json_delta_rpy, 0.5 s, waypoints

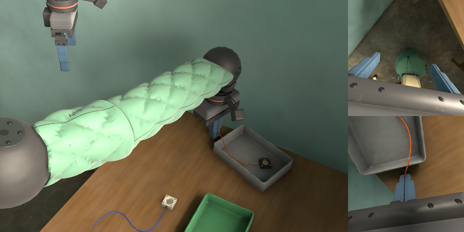R 973 66 18, 0 0 -100, -84 -54 0, 0. L 623 227 182, -9 -5 -99, -5 -100 5, 110. Camera 786 -602 733, 9 72 -69, 99 -12 0

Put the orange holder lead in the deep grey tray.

{"right": {"position": {"x": 5.4, "y": -5.1, "z": 38.2}, "rotation": {"roll": -0.2, "pitch": 0.0, "yaw": -37.4}}, "left": {"position": {"x": -0.1, "y": 0.0, "z": 0.1}}}
